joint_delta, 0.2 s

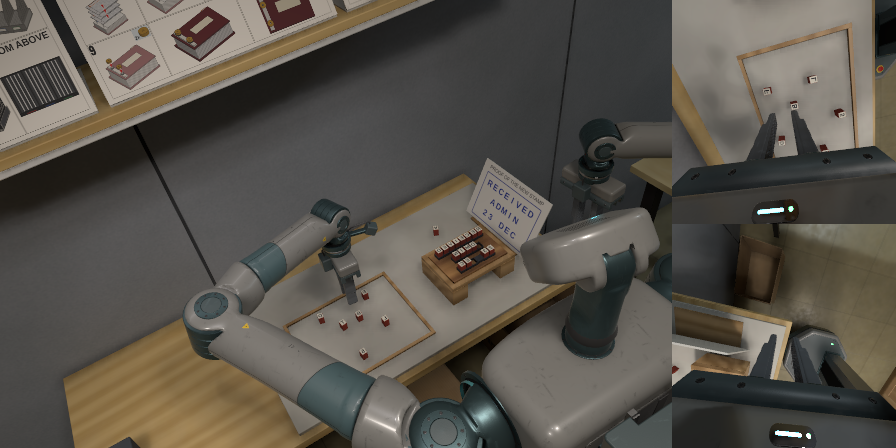R joints 98 78 -88 135 99 -96 142, 396 -389 960, -1 0 -100, -100 -10 1, 28. L joints 98 35 -100 104 -85 83 -27, 593 153 912, 0 -1 -100, -100 9 0, 28. Torso joints 648. Base. Camera -229 418 1968, 69 -23 -69, -46 -87 -17

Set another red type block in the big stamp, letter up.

L487559492472484501400500 B500500500
